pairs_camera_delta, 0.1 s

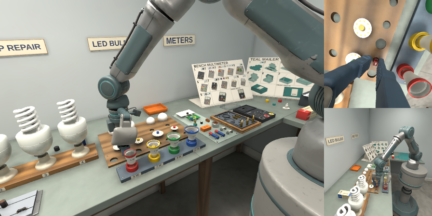R -136 160 590, 6 93 37, 48 30 -83, 18. Base. Camera 385, -6 -93 -37

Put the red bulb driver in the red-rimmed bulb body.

position x=+0 y=+6 z=+3 | base forward=+0 left=+0 turn_left=+0.0
